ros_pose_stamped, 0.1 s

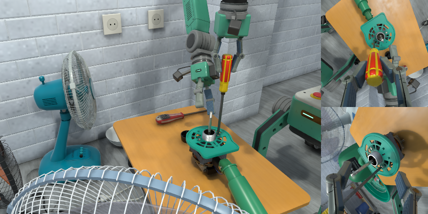R 495 -142 410, 30 64 -71, -73 -33 -60, 81. L 482 -89 553, 1 -1 -100, 91 -41 2, 24. Base. Camera 936 429 788, -40 -79 -46, -89 46 0
right_pose: {position: {x: 0.4946, y: -0.1420, z: 0.4101}, orientation: {x: -0.816, y: 0.436, z: 0.021, w: 0.378}}
right_gripper: {position: 0.0805}
left_pose: {position: {x: 0.4818, y: -0.0890, z: 0.5528}, orientation: {x: 0.838, y: 0.545, z: 0.005, w: 0.006}}
left_gripper: {position: 0.0235}
base: {forward: 0.0000, left: 0.0000, turn_left: 0.000}

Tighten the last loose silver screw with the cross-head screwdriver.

right_pose: {position: {x: 0.4948, y: -0.1421, z: 0.4099}, orientation: {x: -0.816, y: 0.436, z: 0.021, w: 0.379}}
left_pose: {position: {x: 0.4816, y: -0.0876, z: 0.5502}, orientation: {x: 0.950, y: 0.314, z: -0.001, w: 0.004}}
left_gripper: {position: 0.0000}
base: {forward: -0.0001, left: 0.0001, turn_left: 0.000}
